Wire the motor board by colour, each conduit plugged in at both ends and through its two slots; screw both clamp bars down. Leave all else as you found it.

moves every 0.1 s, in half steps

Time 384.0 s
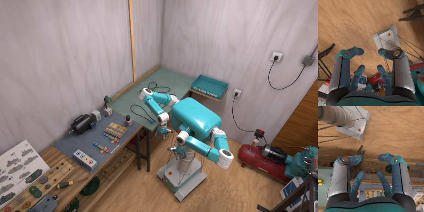C541 R515793492500600501405500469047t500470623i531500623m500530623r469500623e481734558 L548793447500600500413500549048t500531623i531500623m500469623r469500623e610744412

B563504530
B565505531
L501498499 B566506529
B564506526
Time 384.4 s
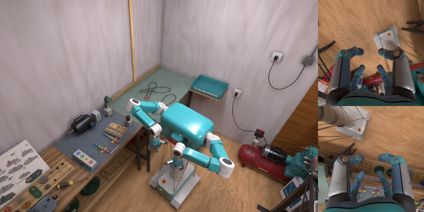C541 R502793465500600501410500457047t500470623i531500623m500530623r469500623e458734522 L541793425500600500407500537048t500531623i531500623m500469623r469500623e607744397

B560507520
B556508516
B550508512
B542509507
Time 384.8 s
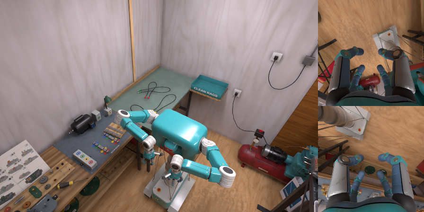C541 R491793435500600501416500445047t500470623i531500623m500530623r469500623e442734489 L535793400500600500403500525048t500531623i531500623m500469623r469500623e605744384

L502496506 B534510501
B524510494
B514511487
hold
